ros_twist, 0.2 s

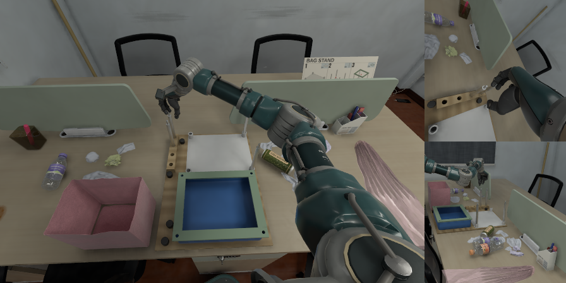R 690 -113 1007, 1 0 -100, 89 45 1, 33, tips 15 23 124, 24 71 125, 6 71 125, -10 40 66, -22 39 60. Base. Head -24 49. Camera 126 -35 1469, 60 -27 -76, -41 -91 0

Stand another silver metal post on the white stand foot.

twist: {linear: {x: 0.071, y: 0.078, z: -0.010}, angular: {x: -0.01, y: -0.01, z: -0.16}}
gripper: {position: 0.033}
thumb: {thumb_x: 0.000, thumb_y: 0.000, thumb_z: 0.000}
index: {index_x: 0.000, index_y: 0.000, index_z: 0.000}
middle: {middle_x: 0.000, middle_y: 0.000, middle_z: 0.000}
ring: {ring_x: 0.000, ring_y: 0.000, ring_z: 0.000}
little: {little_x: 0.000, little_y: 0.000, little_z: 0.000}
cmd_vel: {linear: {x: 0.000, y: 0.000}, angular: {z: 0.00}}
head: {pan: 0.00, tilt: 0.00}
